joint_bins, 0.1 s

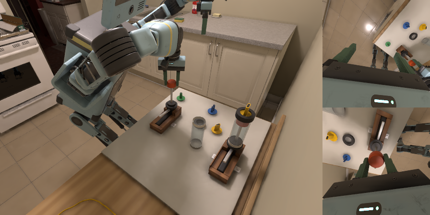R joints 161 29 -110 117 -57 77 163, 400 -97 221, 0 1 -100, -100 -8 0, 42. L joints 151 30 -85 78 -67 115 -126, 517 189 378, 0 0 -100, 0 -100 0, 110. Torso joints 360. Base. Camera 516 -781 657, -18 74 -64, 98 21 -4

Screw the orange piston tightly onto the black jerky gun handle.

118 131 140 128 121 136 95 125 128 128 128 127 128 128 128 255 128 128 128 128
